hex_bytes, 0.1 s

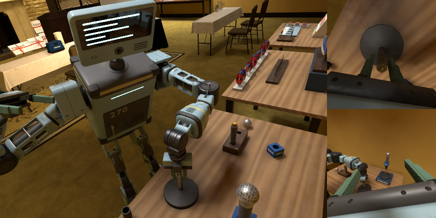R -400 271 518, 97 7 -22, -19 -30 -94, 110. L -8 713 591, 0 100 0, 99 0 -12, 34. Base. Camera 1600, -6 53 85, 99 11 0

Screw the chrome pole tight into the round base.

8008008008008008000007FC8037FE7FB7FC535B08800800800
